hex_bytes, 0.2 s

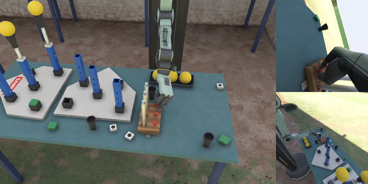R 74 928 835, -46 86 -19, 38 0 -93, 3, tips 19 40 148, 21 72 150, 8 53 82, -14 49 73. Base. Camera 991, -2 71 71, 100 3 0

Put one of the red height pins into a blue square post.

7AD801772800800800FFF8008008008008008008018017E87FF8087EE800800800
